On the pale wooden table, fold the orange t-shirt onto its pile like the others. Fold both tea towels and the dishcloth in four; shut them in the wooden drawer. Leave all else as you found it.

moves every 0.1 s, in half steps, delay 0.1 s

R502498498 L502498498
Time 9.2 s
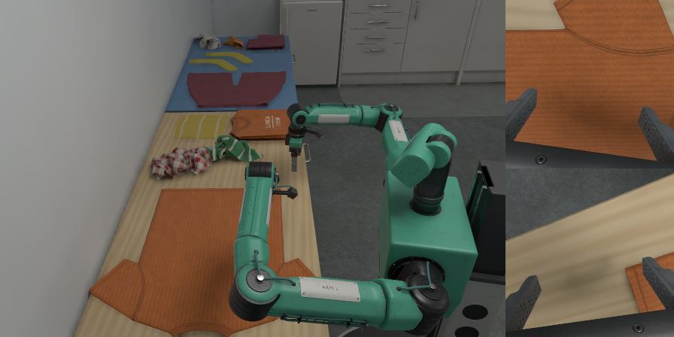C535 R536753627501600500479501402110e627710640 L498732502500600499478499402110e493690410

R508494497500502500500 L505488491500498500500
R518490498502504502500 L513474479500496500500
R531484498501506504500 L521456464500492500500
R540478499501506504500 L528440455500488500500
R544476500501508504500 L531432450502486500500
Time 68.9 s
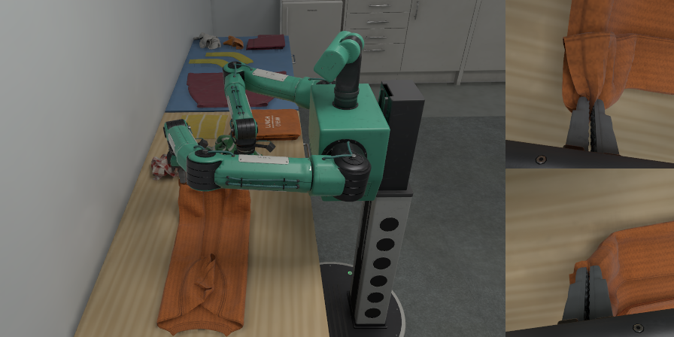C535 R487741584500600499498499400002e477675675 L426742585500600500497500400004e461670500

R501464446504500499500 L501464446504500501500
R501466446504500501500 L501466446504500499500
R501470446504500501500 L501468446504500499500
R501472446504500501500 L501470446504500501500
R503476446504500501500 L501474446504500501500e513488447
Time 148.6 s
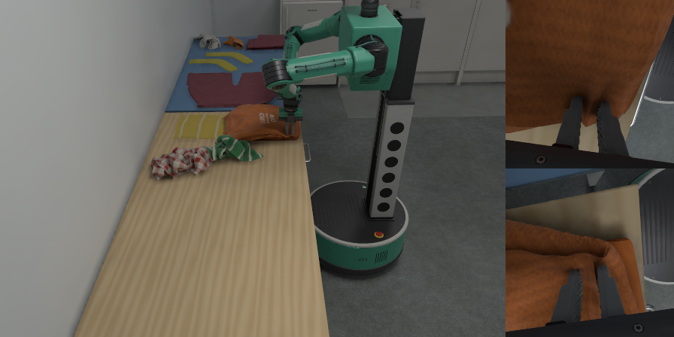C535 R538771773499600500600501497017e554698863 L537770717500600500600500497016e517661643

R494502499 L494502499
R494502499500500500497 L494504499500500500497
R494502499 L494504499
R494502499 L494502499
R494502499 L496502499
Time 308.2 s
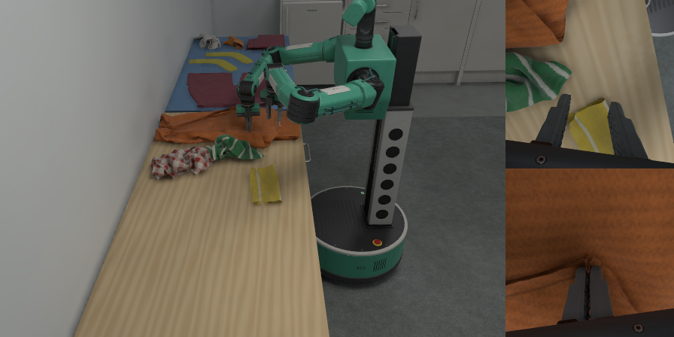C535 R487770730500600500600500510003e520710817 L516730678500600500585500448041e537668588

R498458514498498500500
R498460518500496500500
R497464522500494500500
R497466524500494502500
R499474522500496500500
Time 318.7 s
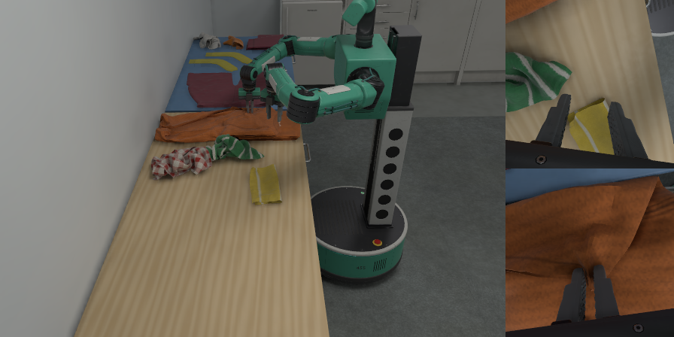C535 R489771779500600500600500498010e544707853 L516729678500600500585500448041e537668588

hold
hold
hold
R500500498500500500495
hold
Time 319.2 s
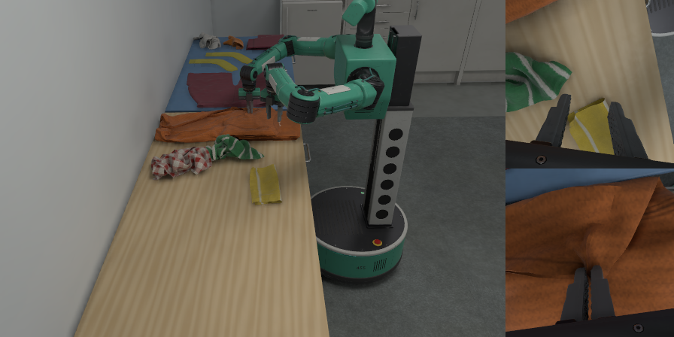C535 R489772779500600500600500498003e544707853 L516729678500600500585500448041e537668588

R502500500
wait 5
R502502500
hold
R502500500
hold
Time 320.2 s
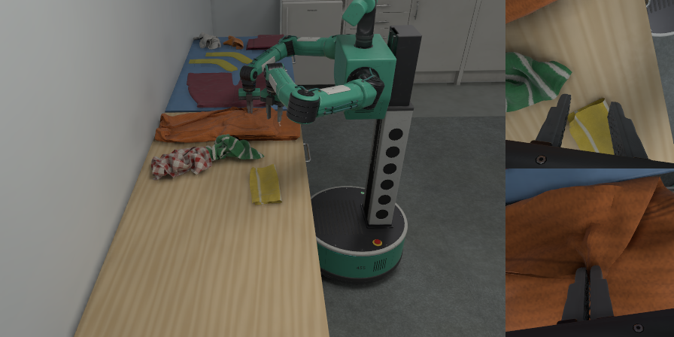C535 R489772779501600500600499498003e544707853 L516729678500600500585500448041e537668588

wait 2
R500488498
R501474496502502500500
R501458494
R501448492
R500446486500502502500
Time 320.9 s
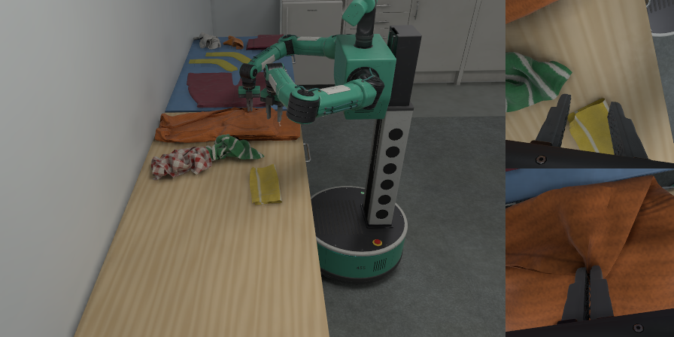C535 R488767778500600500600500497003e544706852 L516729678500600500585500448041e537668588

R499450478500504502500
R498454469500504500500
R499458464500504500500
R497460459500504500500
R499464460500504500500
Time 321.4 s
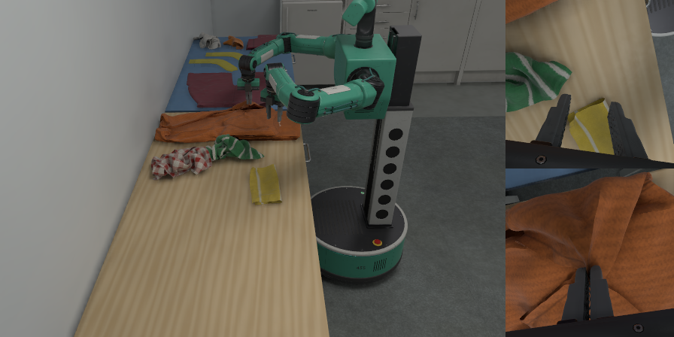C535 R488755772500600500600500494003e539701849 L516729678500600500585500448041e537668588

R500472468
R499480478500502500500
R500488488
hold
hold
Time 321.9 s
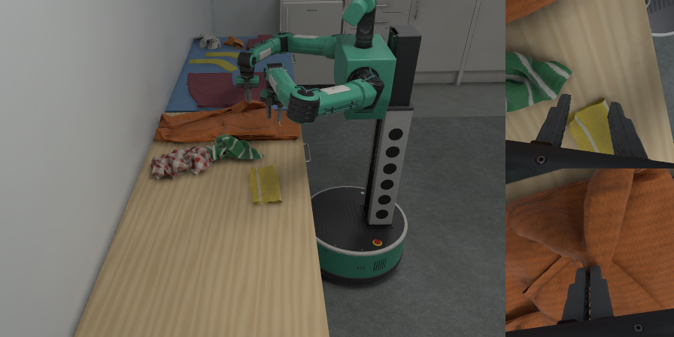C535 R487748764500600501600500492003e534699843 L516729678500600500585500448041e537668588

hold
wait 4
R501498490
R501498478500502500500
R500500466500504502500e481498475
R499502460500506502500e479498473
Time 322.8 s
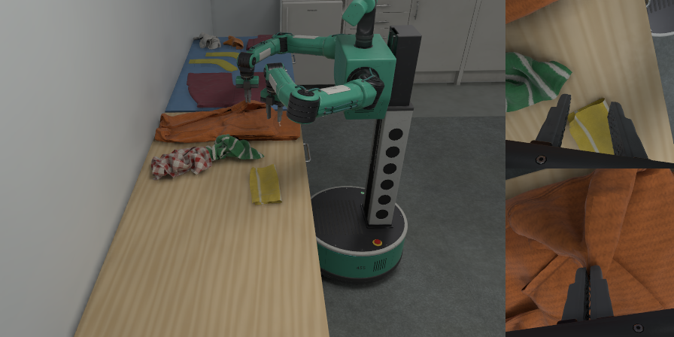C535 R487748762500600501600500491003e533700842 L516729678500600500585500448041e537668588

R497502457500506500500
R498502455498506500500
R498504455498506500500
R499506458500506502500
R497508457500506502500
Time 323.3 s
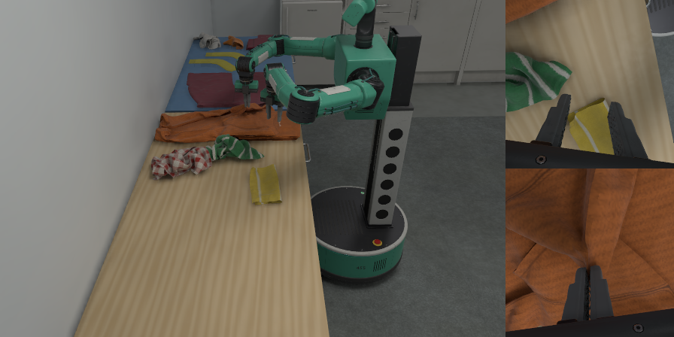C535 R485749750500600500599500486003e527700834 L516729678500600500585500448041e537668588

R497508457500506500500
R497514459500506500500
R497518463
R498524466498504500500
R498526467498506500500
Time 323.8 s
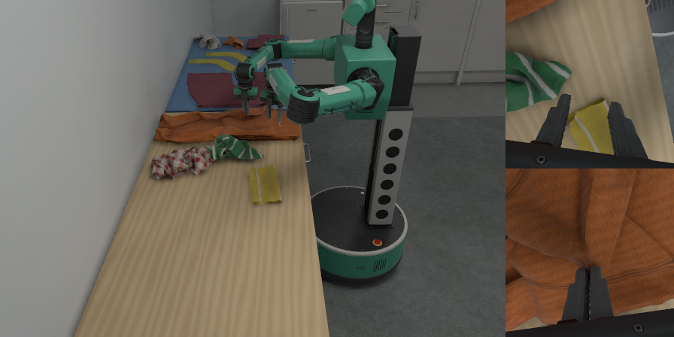C535 R484753739500600500598500481003e522703824 L516729678500600500585500448041e537668588

R498530469500506502500
R498530471500504502500
R499526480500504500500
R500516488
R501508494
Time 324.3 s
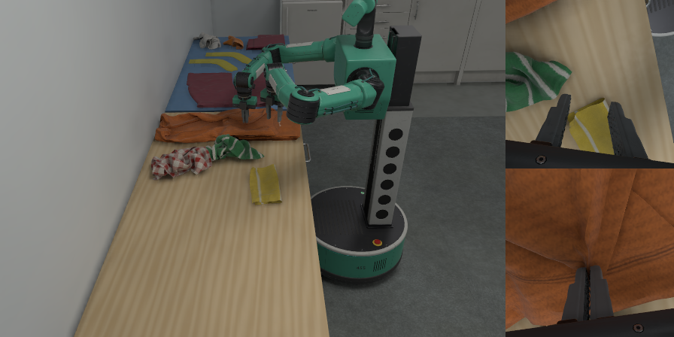C535 R483761731500600500597500477003e520707817 L516729678500600500585500448041e537668588

hold
hold
R502498502
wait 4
R502502502500500500513
R502506502500500500529
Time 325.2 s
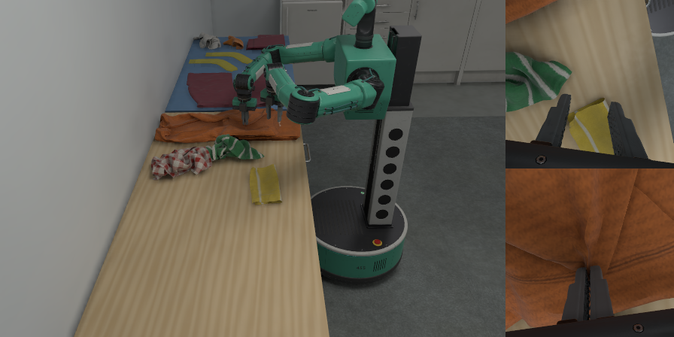C535 R483762731500600500597500477003e520708816 L516729678500600500585500448041e537668588

R502508502
R502506500
R502504500
Re498494498
R502498502
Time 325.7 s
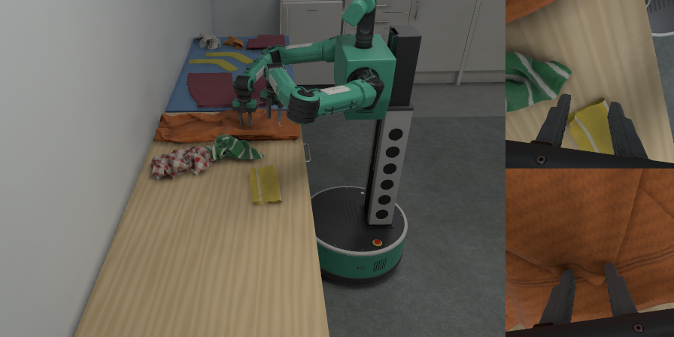C535 R483764731500600500597500477032e520709816 L516729678500600500585500448041e537668588

hold
R502496500500502500503
R502480500500504500500
R502462500500506500500
R504442501500508500500
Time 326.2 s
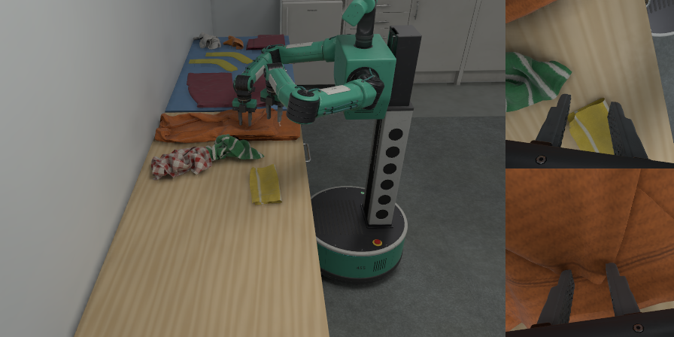C535 R483763731500600500597500475035e520707816 L516729678500600500585500448041e537668588

R504432502500510500504
R505438509500518500500
R510454517500526500500
R513456528500532500500
R517454539500532498504
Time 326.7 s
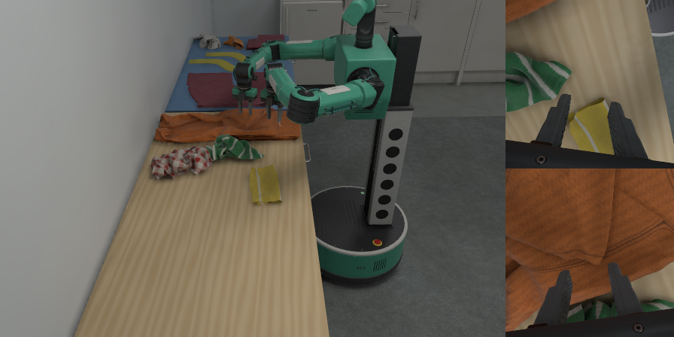C535 R484748732500600500592500462039e519701818 L516729678500600500585500448041e537668588

R522448547500532498500
R523448553500530500500e518472545
R525448556500530500500
R527448556500528500505
R527450556502528500500e525472544
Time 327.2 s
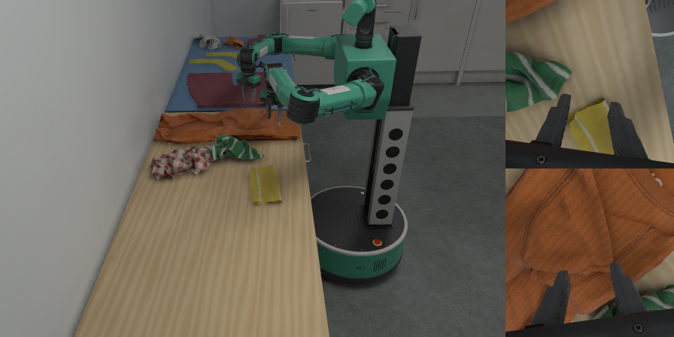C535 R489735745500600500577500436043e524695830 L516729678500600500585500448041e537668588

R525450554502530500503e528452548
R526452550500532500500e531452544
R526452546500532500508e529466540
R529452544500530502500
R529450542497530506509
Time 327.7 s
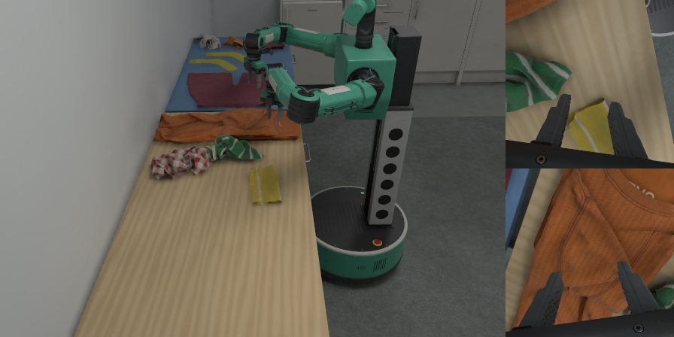C535 R496722758499600500556501417059e532685842 L516730678500600500585500448041e537669588

R531454542497530508500
R531454540499530508509
R534458537499530506500
R534458533499532508509
R536460531499532508500e540464533
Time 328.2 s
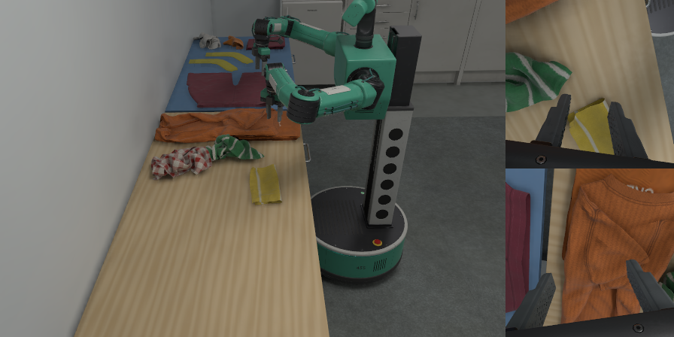C535 R503710769492600499530502405077e542680852 L516729678500600500585500448041e537669588

R535464529499528508504e541458529
R529472522499522506500e531472522
R521482513498516504500
R509490505
R504496502500504500500
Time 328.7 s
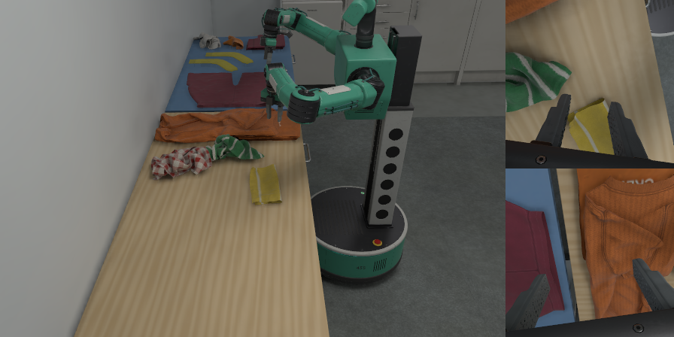C535 R511702776486599500507501400090e551672859 L516729678500600500585500448041e537668588

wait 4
R502498498
hold
hold
hold
R502510498500492498497 L501502510500498500500
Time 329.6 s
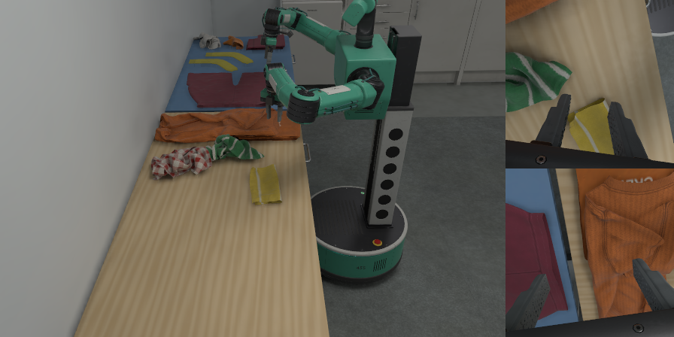C535 R511702776486599501505501400090e551672859 L516729678500600500585500448041e537668588

R504522499500484498500 L499506520500494500500
R502534498502478498496 L496512532500490500500
R502540498502472498492 L497514540500490500500e469498534
R502542498502470496500 L497516540502490500500e471496537
R504540499502470496495 L497516540502488500500
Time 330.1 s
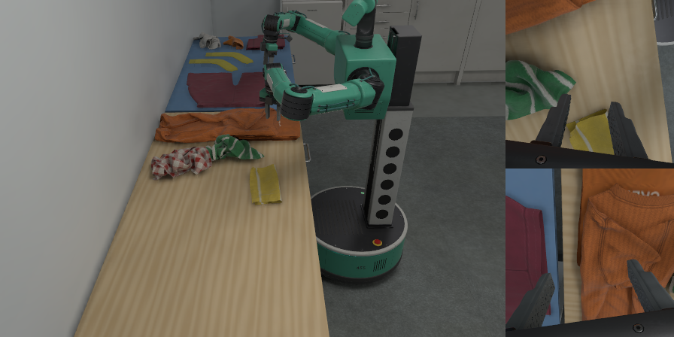C535 R511710776488599499524502403079e551676860 L515732686500600500588500453041e532668594

R504540497502470498500 L497516538500488500500
R504540499502470498495 L497514538500488500500
R502540498502470496500 L497514536500488500500
R502538498502470496496 L498514534500488500500
R502536496501470496500 L498514532502488500500
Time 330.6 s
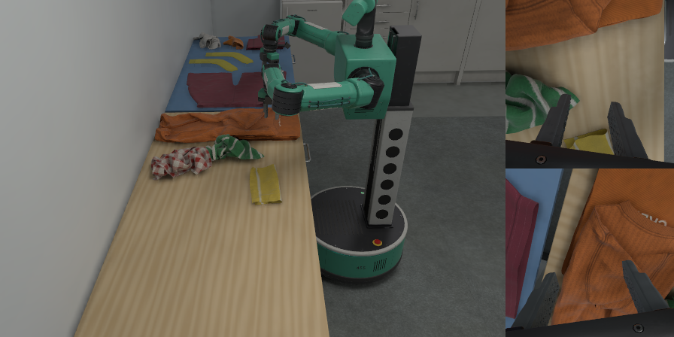C535 R512721775492600499550503414065e551682861 L514737696501600500593499464041e525669604

R504536497501470496495 L498514532502488500500
R504534499502470498500 L498514530500490500500
R502534498502470498496 L498514528500490500500
R502532498502470496500 L499514526500488502500
R502532496502470496495e496510499 L499516524500488502497
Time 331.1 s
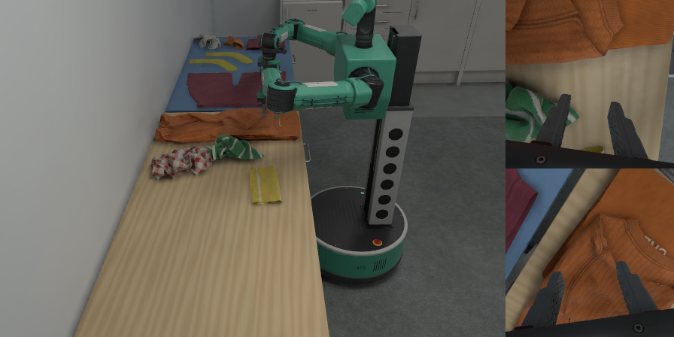C535 R512731775496600498573502431056e551687861 L513741705501600500597499474041e520671612

R502530498502470498500 L499516520500488500500e489502523
R502528498502470498496 L500514518502488500500
R502526498502470496500 L500512516502488500500
R502528498502470496497 L502516514500490500500
R502538498502470498500 L502522516500490500500
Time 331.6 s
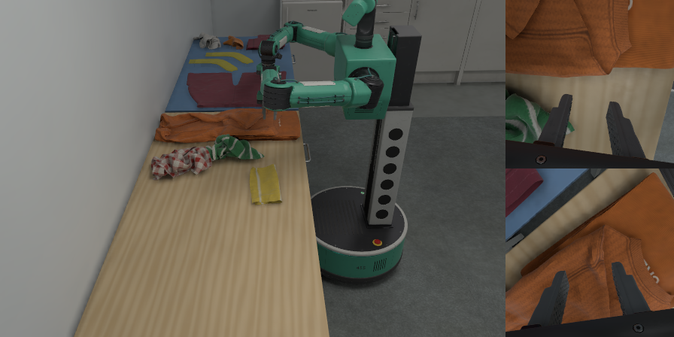C535 R513739775499600500589500454044e550690860 L512745710500600500599500485038e517672618

R502552496500470500500 L502530518500490500500
R502560496500470500500 L501538520500492500500
R500566498500470500495 L503544521500492500500
R500562498500470500500 L502546516502492500500
R500554498500470500500e497520494 L502544512502492500500
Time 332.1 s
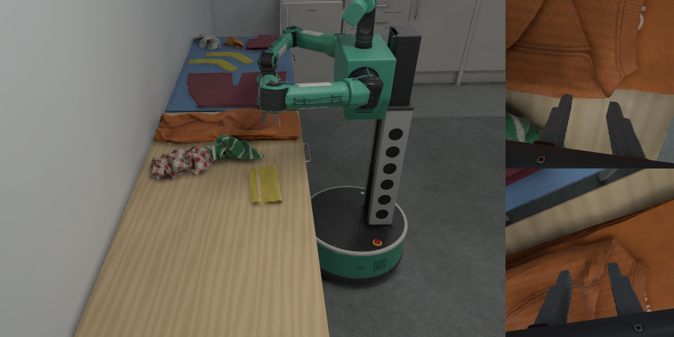C535 R512755775500600500598500482039e550697859 L512755716501600500600499493038e514677625

R501536496500476500500e497510496 L503532506500494500500
R500520498500484502500 L502522502
R500508498500492502500 L500510500500498502500
L502502498
R502498498
